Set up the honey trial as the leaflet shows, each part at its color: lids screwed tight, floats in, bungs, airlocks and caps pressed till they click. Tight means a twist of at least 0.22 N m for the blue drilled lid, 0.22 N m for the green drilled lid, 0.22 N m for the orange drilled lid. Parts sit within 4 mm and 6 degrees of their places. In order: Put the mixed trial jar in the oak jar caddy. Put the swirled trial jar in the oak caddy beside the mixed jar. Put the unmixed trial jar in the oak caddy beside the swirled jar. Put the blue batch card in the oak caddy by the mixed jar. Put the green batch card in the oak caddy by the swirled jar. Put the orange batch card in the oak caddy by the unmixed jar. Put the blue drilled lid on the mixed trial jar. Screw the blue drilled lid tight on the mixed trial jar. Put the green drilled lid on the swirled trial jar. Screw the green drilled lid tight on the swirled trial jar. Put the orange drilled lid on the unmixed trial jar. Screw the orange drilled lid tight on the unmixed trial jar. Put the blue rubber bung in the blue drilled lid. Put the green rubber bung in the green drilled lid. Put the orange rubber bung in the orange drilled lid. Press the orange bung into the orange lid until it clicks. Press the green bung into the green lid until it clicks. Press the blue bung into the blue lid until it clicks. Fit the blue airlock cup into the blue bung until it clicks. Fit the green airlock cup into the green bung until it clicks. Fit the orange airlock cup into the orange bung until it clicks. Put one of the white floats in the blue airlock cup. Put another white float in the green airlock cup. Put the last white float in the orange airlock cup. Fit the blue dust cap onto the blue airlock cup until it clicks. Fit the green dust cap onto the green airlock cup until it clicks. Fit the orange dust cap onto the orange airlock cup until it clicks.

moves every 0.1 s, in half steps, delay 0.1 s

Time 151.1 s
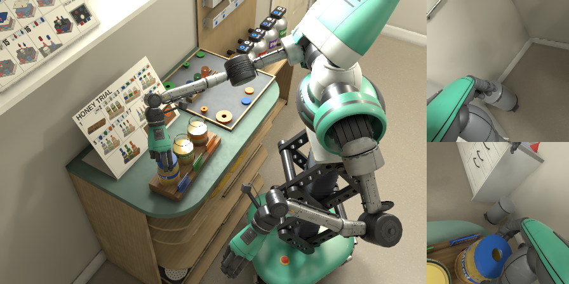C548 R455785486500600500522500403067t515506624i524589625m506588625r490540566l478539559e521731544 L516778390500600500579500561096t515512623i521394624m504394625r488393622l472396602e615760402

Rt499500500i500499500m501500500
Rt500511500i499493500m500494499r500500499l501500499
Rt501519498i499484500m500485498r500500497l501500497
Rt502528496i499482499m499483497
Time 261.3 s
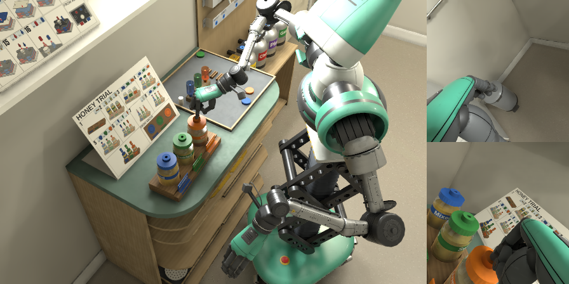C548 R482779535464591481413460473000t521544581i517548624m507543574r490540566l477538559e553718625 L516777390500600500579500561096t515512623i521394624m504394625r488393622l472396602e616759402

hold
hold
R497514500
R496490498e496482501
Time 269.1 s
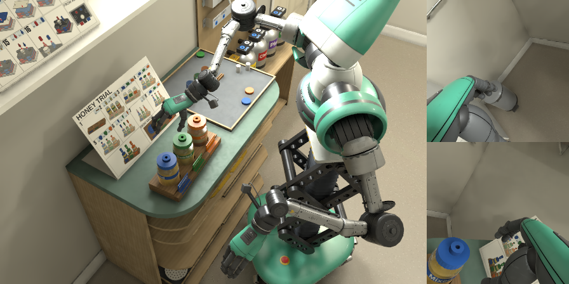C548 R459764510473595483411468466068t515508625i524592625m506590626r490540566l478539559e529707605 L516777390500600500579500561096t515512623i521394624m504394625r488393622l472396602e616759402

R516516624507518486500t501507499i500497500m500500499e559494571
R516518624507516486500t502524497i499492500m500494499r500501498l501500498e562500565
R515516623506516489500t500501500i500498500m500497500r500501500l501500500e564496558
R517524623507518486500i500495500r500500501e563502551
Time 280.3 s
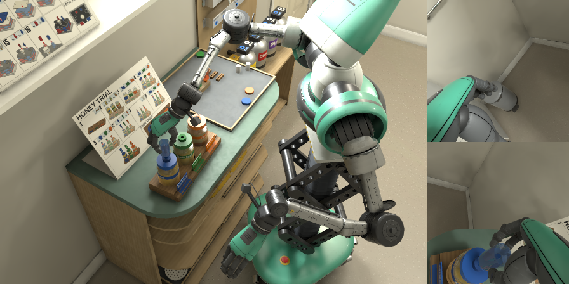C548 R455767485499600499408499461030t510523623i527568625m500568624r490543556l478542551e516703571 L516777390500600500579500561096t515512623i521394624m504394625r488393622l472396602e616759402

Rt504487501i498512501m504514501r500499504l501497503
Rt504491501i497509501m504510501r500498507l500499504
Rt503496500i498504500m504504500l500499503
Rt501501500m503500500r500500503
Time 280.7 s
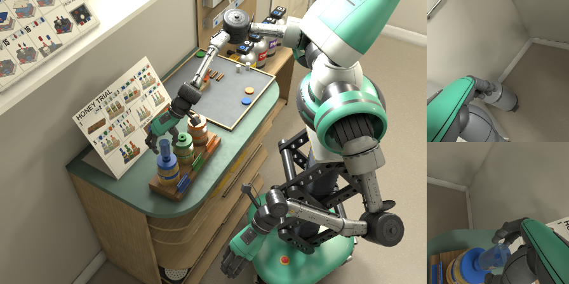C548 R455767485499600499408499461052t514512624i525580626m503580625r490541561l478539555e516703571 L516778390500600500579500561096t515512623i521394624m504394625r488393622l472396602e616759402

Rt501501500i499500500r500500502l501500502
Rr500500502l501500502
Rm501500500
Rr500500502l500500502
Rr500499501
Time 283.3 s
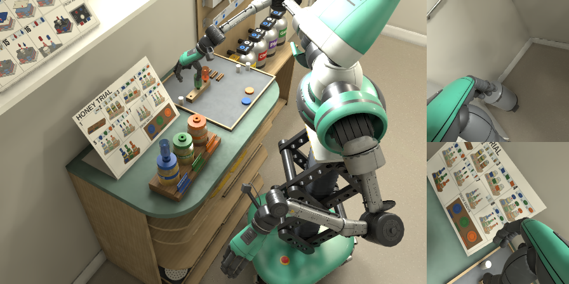C548 R473770585499600500400499504051t515513624i524580626m506580625r490540566l479539560e568708633 L516778390500600500579500561096t515512623i521394624m504394625r488393622l472396602e616759402

R522544616502516499500
R519550613500516500500
R518552596500514500500
R514550568500510500500
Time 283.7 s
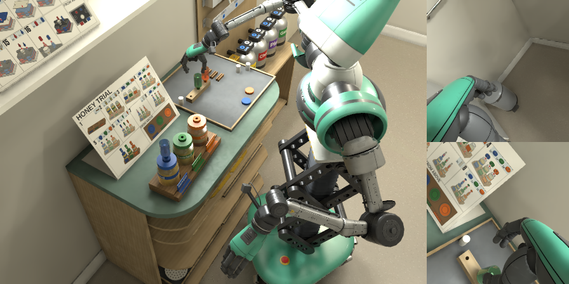C548 R478780609500600500401500515051t515513624i524580626m506580625r490540566l479539560e580712635 L516777390500600500579500561096t515512623i521394624m504394625r488393622l472396602e616759402

R507540539500506500500
R502528517
R501516504
hold
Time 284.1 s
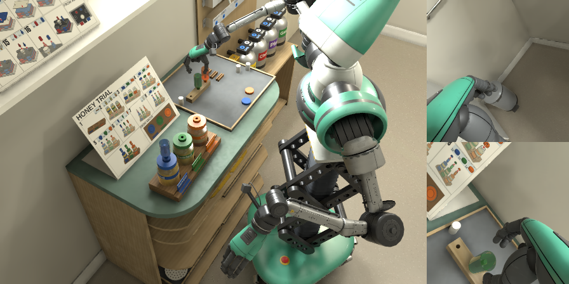C548 R479787614500600499402500518051t515513624i524580626m506580625r490540566l479539560e580712635 L516778390500600500579500561096t515512623i521394624m504394625r488393622l472396602e616759402

hold
R500498500
hold
R500510500
R500530500
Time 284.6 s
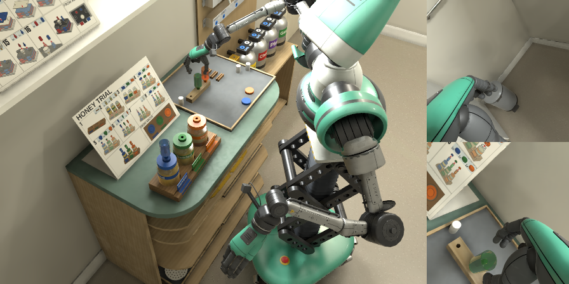C548 R479788614500600500402500518051t515513624i524580626m506580625r490540566l479539560e580712635 L516777390500600500579500561096t515512623i521394624m504394625r488393622l472396602e616759402

R500544500
R500546500
R500534500
hold
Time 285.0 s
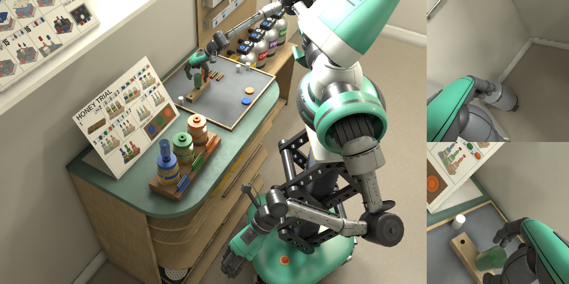C548 R479797614500600500402500518051t515513624i524580626m506580625r490540566l479539560e577713635 L516778390500600500579500561096t515512623i521394624m504394625r488393622l472396602e616759402

R502502499
hold
hold
Rt500506500i500494500m500495500
Rt500511500i500488500m500489500
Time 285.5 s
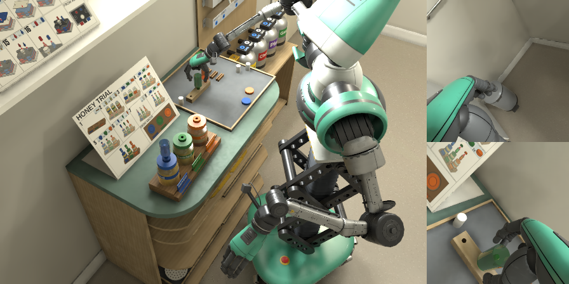C548 R479797614500600500402500518051t515514624i524579626m506580625r490540566l479539560e577713635 L516777390500600500579500561096t515512623i521394624m504394625r488393622l472396602e616759402

Rt500512500i500487500m500488500
Rt500511500i500487499m500488500
Ri500496499m500493500
Rt501506499i499496499m500499499l500500499
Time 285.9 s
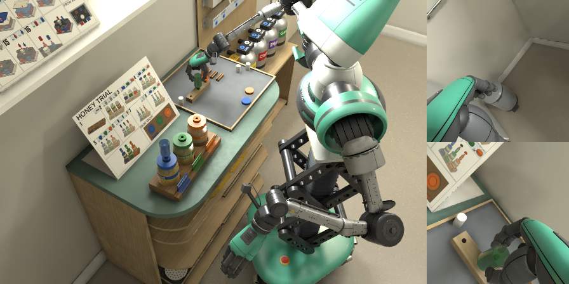C548 R479797614500600500402500518030t515522625i524567626m506568626r490540566l479539560e577713635 L516777390500600500579500561096t515512623i521394624m504394625r488393622l472396602e616759402

Rt502515496i499494498m500497497r500500497l501500497
Ri499493498m500496497
Rt501516496i499490498m500492498r500500497l501501497
Ri498489497r500500497l501501497
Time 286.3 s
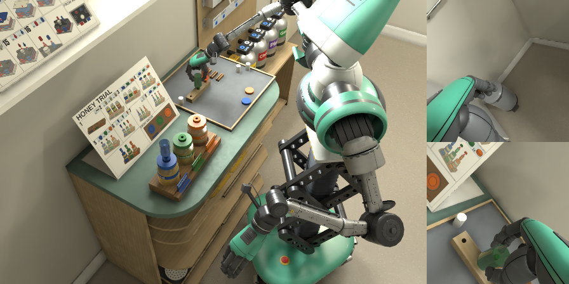C548 R479797614500600500402500518029t515524624i524568626m506568625r490540563l479539557e577713635 L516777390500600500579500561096t515512623i521394624m504394625r488393622l472396602e616759402

hold
Rr500500497l500500498
Ri499490498r500500497l500500498
hold
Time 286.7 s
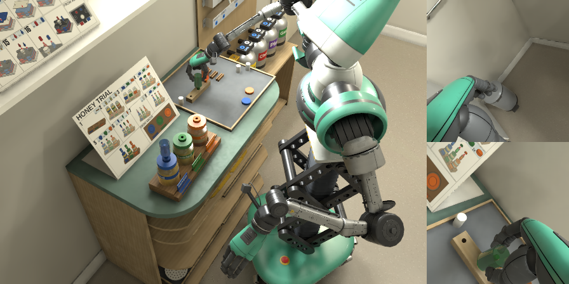C548 R479797614500600500402500518028t515524624i524567626m507567625r490540560l479540554e577713635 L516777390500600500579500561096t515512623i521394624m504394625r488393622l472396602e616759402

R500486500t502516496r500501498l500501498
R500464500
R499444490
R496434469500496500500r500501499l500501499
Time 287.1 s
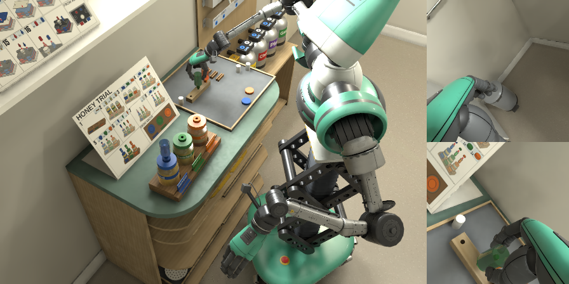C548 R479792614500600500402500518028t515524624i525567626m507567625r490540558l479541552e579712635 L516778390500600500579500561096t515512623i521394624m504394625r488393622l472396602e616759402

R494434441502492499500t502517496i498490497
R491440420502490499500t502518495i498489497m499492497
R489448406500488500500t502519495m499491497r499501499
R488456399500486500500t502522494i498488496m499490496
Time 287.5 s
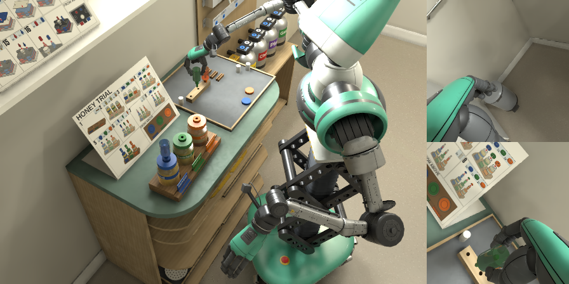C548 R478779600500600500401500512028t515524624i524567626m506567625r490541557l478542551e575711634 L516777390500600500579500561096t515512623i521394624m504394625r488393622l472396602e616759402

R490462397500486500500i498487496r500501499e445482489
R488464396499486498500r500501499e440474486
R487462397499486498500t502523494e436474479
R490466397500486500500e435476474
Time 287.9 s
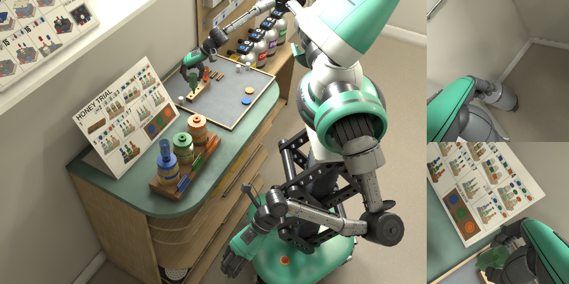C548 R475770577500600500400500501028t515524624i524566626m506567625r490542556l478542551e563706631 L516778390500600500579500561096t515512623i521394624m504394625r488393622l472396602e616759402

R488466396498486501500
R488468396498486501500
R488472396500486500500
R490472394500486500500
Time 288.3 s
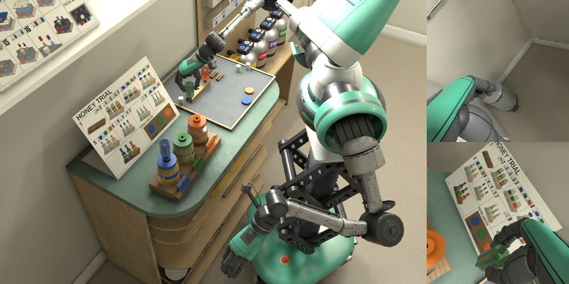C548 R473763555500600500400500491028t515524624i524566626m506567625r490543556l478542551e548701623 L516777390500600500579500561096t515512623i521394624m504394625r488393622l472396602e616759402

R489472393499488498500e433472442
R489474393499486498500e436472436
R487476394498486501500e442476434
R490480394498486501500
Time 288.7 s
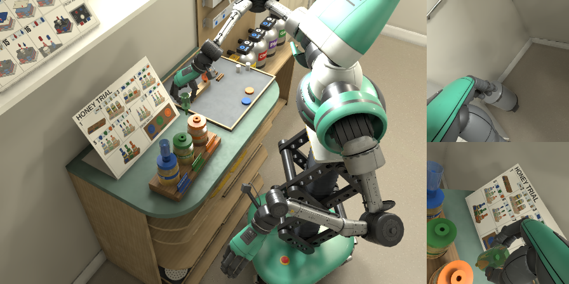C548 R470758532501600500402501481028t515524624i524566626m506567625r490543556l478542551e534696609 L516778390500600500579500561096t515512623i521394624m504394625r488393622l472396602e616759402

R491488404498488501500
R491498420500490500500
R494504444
R498510470498498501500
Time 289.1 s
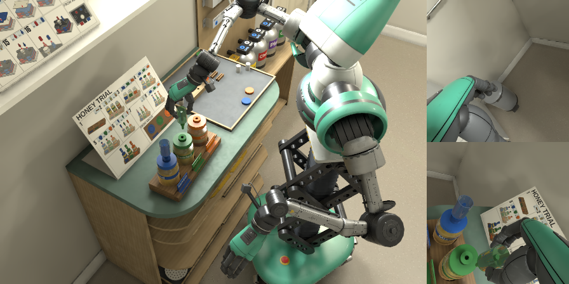C548 R468756512501600500404501473028t515524624i524566626m506567625r490543556l478542551e525695596 L516778390500600500579500561096t515512623i521394624m504394625r488393622l472396602e616759402

R499510490
hold
hold
hold
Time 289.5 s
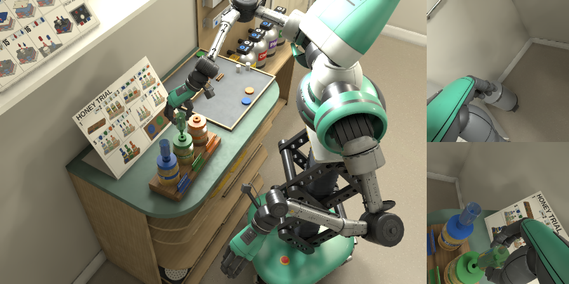C548 R468758510500600500404500472028t515524624i524566626m506567625r490543556l478542551e525696595 L516777390500600500579500561096t515512623i521394624m504394625r488393622l472396602e616759402

hold
R500512500
R500524500499500498500
R500526500e496506495
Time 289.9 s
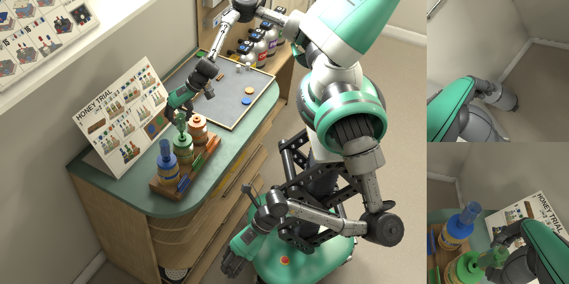C548 R468760510501600499404501472028t515524624i524566626m506567625r490543556l478542551e524697595 L516778390500600500579500561096t515512623i521394624m504394625r488393622l472396602e616759402

R500520500499500498500
R500510500
hold
hold
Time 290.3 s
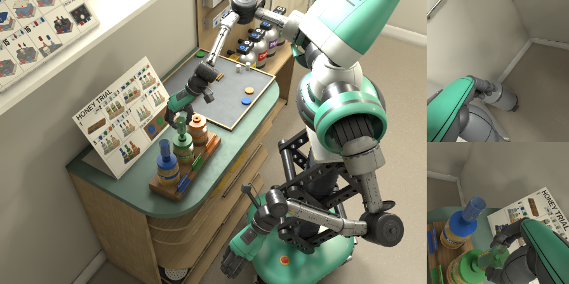C548 R468763510501600499404501472028t515524624i524566626m506567625r490543556l478542551e524698595 L516777390500600500579500561096t515512623i521394624m504394625r488393622l472396602e616759402

Rt502528491i497485495m500489496
Rt505542481i496477491m500481492r500500501
R500506500t506548475i496473489m500478490
R500514500t507549474i496472489m499477489r500501500
R500518500t506546477i496473489m499478490
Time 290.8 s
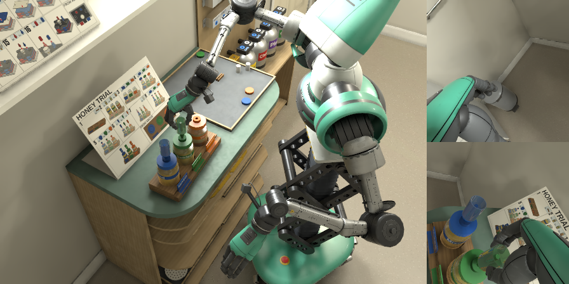C548 R468765510501600499404501472027t515525624i523567626m506567625r490543557l478542551e524699595 L516778390500600500579500561096t515512623i521394624m504394625r488393622l472396602e616759402

R500518500t505539483i498476492m499481492r500501499
R501518502t502536485i503477492m502483493
R501526502t501540482i499475491m499481492
R501532502t502545478i496473489m499479490
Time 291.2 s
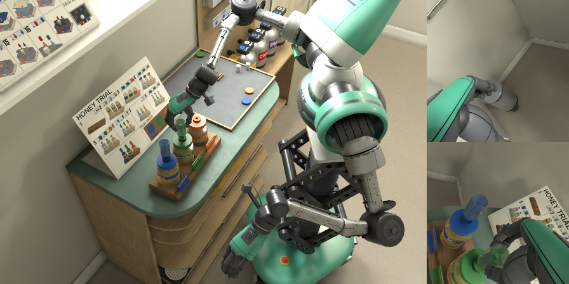C548 R468766509500600498404500472026t517525624i525566626m506566625r490543556l478542551e524700595 L516777390500600500579500561096t515512623i521394624m504394625r488393622l472396602e616759402

R500536500t505548475i495472489m499476489
R500536503
Ri488479491
Rt504547476i487481492m495478490
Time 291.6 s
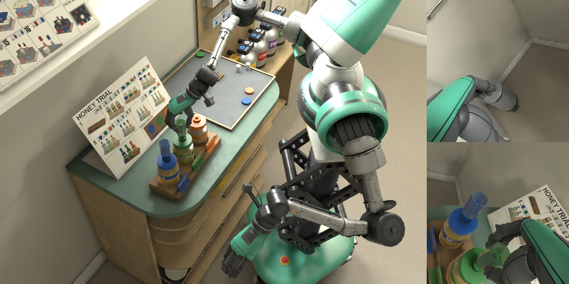C548 R468767510500600498404499473025t518524624i532562625m510566624r490543556l478542551e524700595 L516777391500600500579500561096t515512623i521394624m504394625r488393622l472396602e616759402

Rt503546478m495478491
R500530500t505545479i494476490
R498528504t507548476i495474489m501476489
R500518506
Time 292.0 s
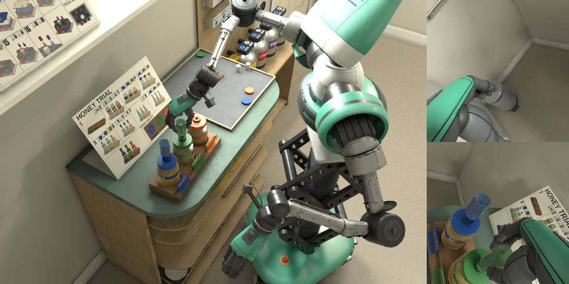C548 R468767509500600498404499472026t513525624i525564626m505566624r490543556l478542551e524701594 L516777390500600500579500561096t515512623i521394624m504394625r488393622l472396602e616759402

R498508504
R500500500
R502492499
R502492499t506548476i492477490m495477489e500490497
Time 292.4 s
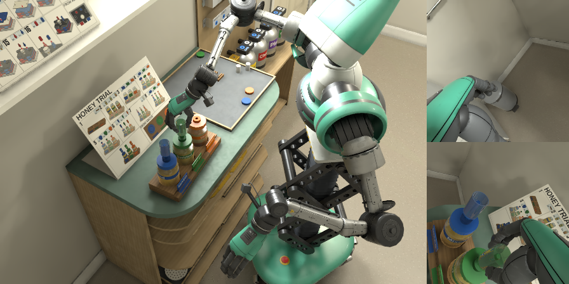C548 R468767510502600499404501473026t514524624i528563625m510567625r490543556l478542551e524700595 L515778390500600500579500561096t515512623i521394624m504394625r488393622l472396602e616759402

Rt507546477m495477489
Rt509544479i492479491
R501494502
Rt507534488i496483494m500483493
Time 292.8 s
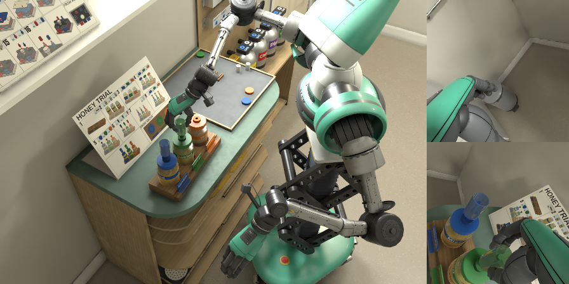C548 R468767510501600499404501472026t512525624i524565626m506567625r490543556l478542551e524699595 L515777390500600500579500561096t515512623i521394624m504394625r488393622l472396602e616759402

Rt502513497i500493498m500494498
Rt499500500i501500500m500501500
Rt498499500i501501500
Ri501501500m500502500
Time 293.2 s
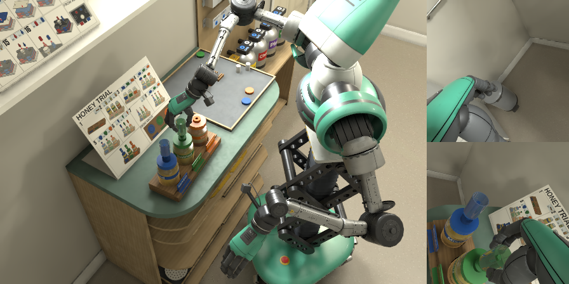C548 R468766510501600499404501472030t513522624i526566626m506568625r490543556l478542551e524699595 L516777390500600500579500561096t515512623i521394624m504394625r488393622l472396602e616759402

Rt499499499i501502500m500502500
Rt500497499i500506500m500506500r500499501l500499501
Rt502492499i499511499m500510500r500500503l501498503
Rt503491500i498512499m500511500r500499504l501498505
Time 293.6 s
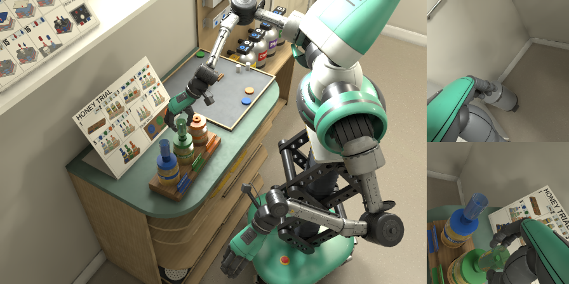C548 R468766510501600499404501472040t512518624i526572626m506574625r490543557l478541552e524699595 L516777390500600500579500561096t515512623i521394624m504394625r488393622l472396602e616759402

Rt503495501m501506500r500497505l500499504
Ri498504500r500498506
Rr500500503l500500502
Rt500501500m500499500r500500503
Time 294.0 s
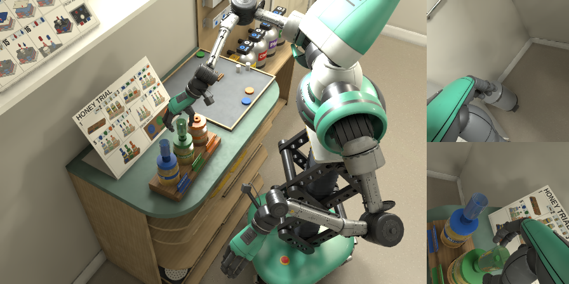C548 R468766510501600499404501472052t515513625i524580625m506581625r490541564l478539556e524699595 L516777390500600500579500561096t515512623i521394624m504394625r488393622l472396602e616759402

Rr500500502l500500502
Rl500500502
hold
Rl501500501
R500494500l501500501
R500472500
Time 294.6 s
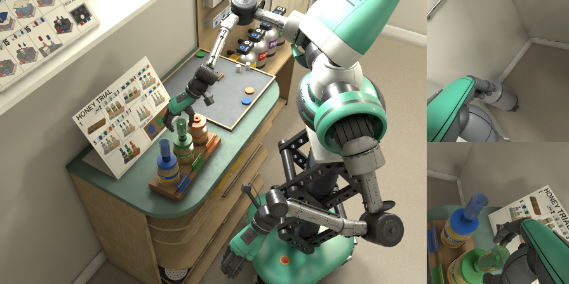C548 R468766510501600499404501472051t515514624i524580625m506580625r490541566l479539559e524699595 L516777390500600500579500561096t515512623i521394624m504394625r488393622l472396602e616759402

R500450503
R502448517
R506458537500504500500
R512478572500510500500e536488553
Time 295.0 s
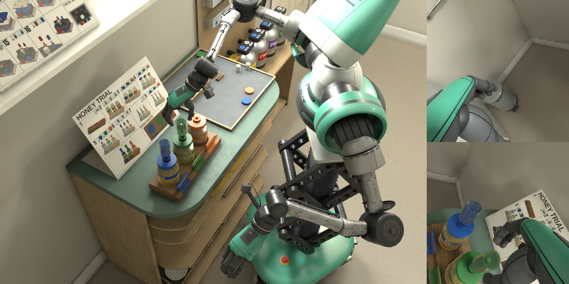C548 R468757512501600499404501473051t515514624i524580625m506580625r490541566l479539559e527696599 L516778390500600500579500561096t515512623i521394624m504394625r488393622l472396602e616759402

R516496600502514499500e550498573
R519508619502516499500e561510579
R522518625500518500500e571522581
R521522628500518500500e580524576
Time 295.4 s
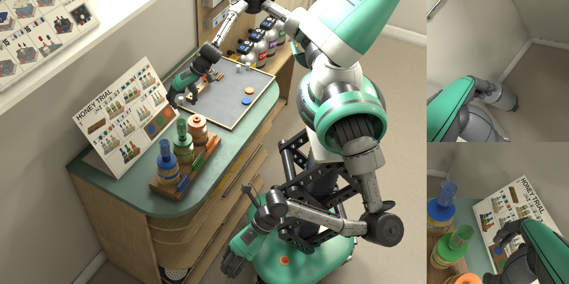C548 R472756534501600499401501483051t515514624i524580625m506580625r490541566l479539559e540697616 L516778390500600500579500561096t515512623i521394624m504394625r488393622l472396602e616759402

R521524628502518499500e585526569
R523528626502518499500e587530560
R522526625503518500500
R522530625502518499500
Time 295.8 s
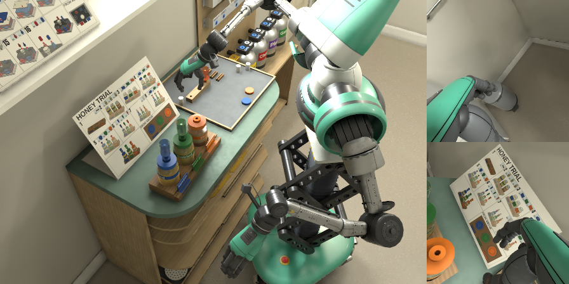C548 R476762562500600499400500497051t515514624i524580625m506580625r490541566l479539559e559704629 L515777390500600500579500561096t515512623i521394624m504394625r488393622l472396602e616759402

R520532626502518499500
R520532626501518502500
R522534625501518502500
R520536623502518499500
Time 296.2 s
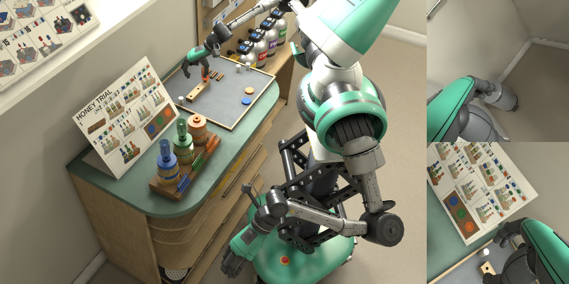C548 R481769589500600499401500511051t515514624i524580625m506580625r490541566l479539559e579711635 L516778390500600500579500561096t515512623i521394624m504394625r488393622l472396602e616759402

R520540620502518499500
R519544619500518500500
R518548612501518502500e540516497
R514548586503514500500
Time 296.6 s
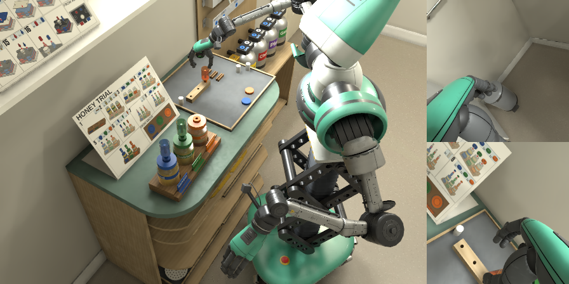C548 R485778616500600499403500524051t515514624i524580625m506580625r490541566l479539559e590714636 L516777390500600500579500561096t515512623i521394624m504394625r488393622l472396602e616759402

R509544556501510502500
R507534529
R502520511
R500508503502500499500
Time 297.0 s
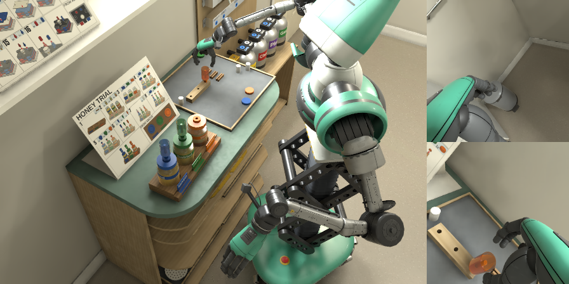C548 R487786627500600500405500530051t515514624i524580625m506580625r490541566l479539559e591715635 L516777390500600500579500561096t515512623i521394624m504394625r488393622l472396602e616759402

R500502500
hold
hold
R500520500
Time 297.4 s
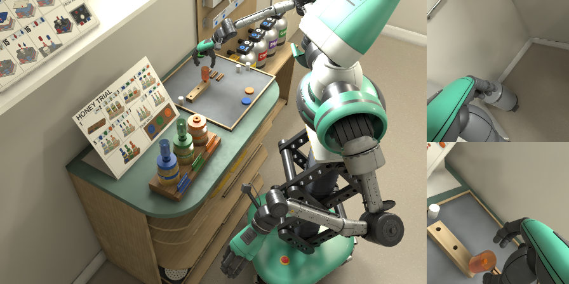C548 R487787627500600500405500530051t515514624i524580625m506580625r490541566l479539559e591714636 L516777390500600500579500561096t515512623i521394624m504394625r488393622l472396602e616759402

R500542497
R502548499
R500542500
R500526500
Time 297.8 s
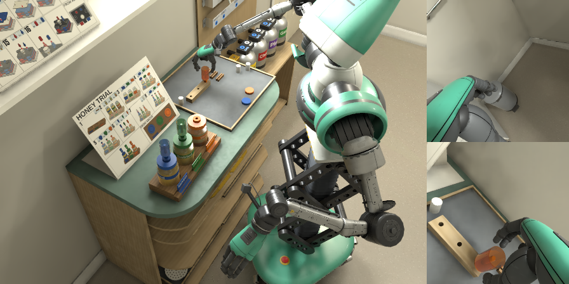C548 R487796627500600500405500530051t515514624i524580625m506580625r490541566l479539559e587714636 L516778390500600500579500561096t515512623i521394624m504394625r488393622l472396602e616759402

hold
hold
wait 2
Rt500503500i500497500m500497500
Rt500508500i500492500m500491500
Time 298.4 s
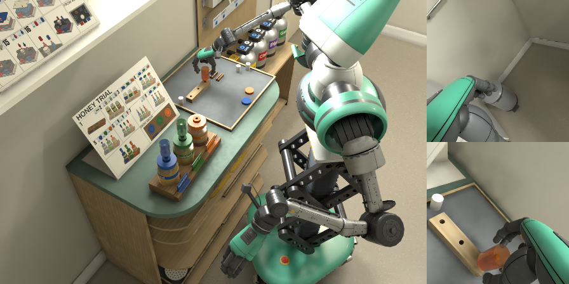C548 R487798627500600500405500530050t515514624i524580625m506579625r490541566l479539559e586714636 L516777390500600500579500561096t515512623i521394624m504394625r488393622l472396602e616759402

Rt500512500i500488500m500488500
Rt500511500i500488500m500488500
Rt500510500i500488500m500489500
Rt500502499i500499500m500498499
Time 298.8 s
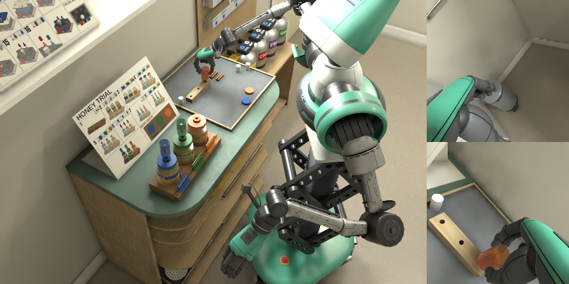C548 R487797627500600500405500530030t515522625i524568626m506567626r490541566l479539559e586714636 L516777390500600500579500561096t515512623i521394624m504394625r488393622l472396602e616759402

Rt501512497i499498499m500496498r500500498l500500498
Rt502521494i499495498m499494496r500500497
Rt502522494i499492497m499491496l501500497
Rt502522494i499488497m500488496r500500497
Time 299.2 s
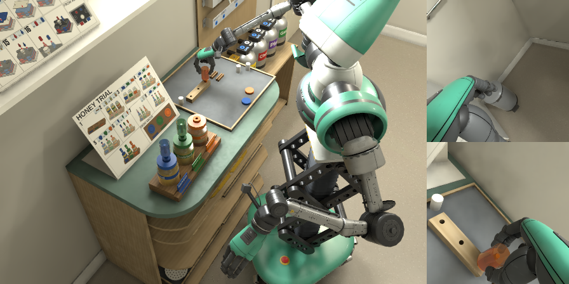C548 R487798627500600500405500530029t516525624i524569625m506568625r490541563l479539557e586714636 L516777390500600500579500561096t515512623i521394624m504394625r488393622l472396602e616759402

Rt501521494r500500497l501500498
Rm500488496l500500498
Rr500500497l500500498
R500496500
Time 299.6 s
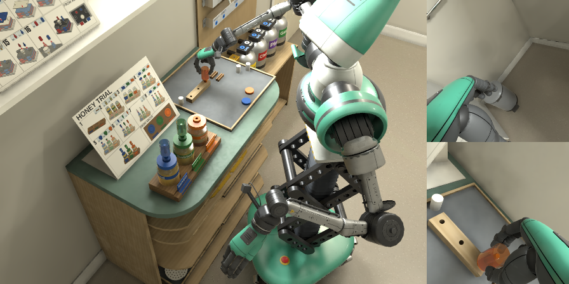C548 R487798627500600500405500530028t516525624i525568625m506568626r491540560l479539555e586714636 L516777390500600500579500561096t515512623i521394624m504394625r488393622l472396602e616759402

R500476500i498489497r499501497l500501498
R500452497
R500436479500498500500
R497430454500494500500r500501498l500501498
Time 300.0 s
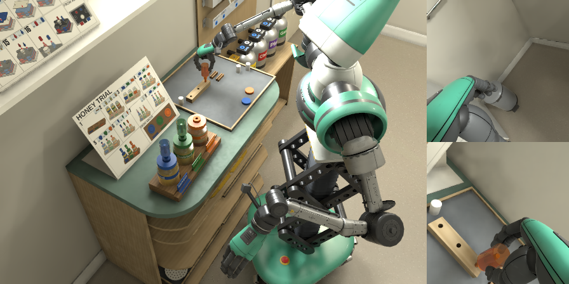C548 R487789625500600500404500529028t515525624i524568625m506567626r490541558l479540553e590714636 L516777390500600500579500561096t515512623i521394624m504394625r488393622l472396602e616759402

R495434430500490500500
R493442413500488500500
R492450403499486498500
R492456400499486498500
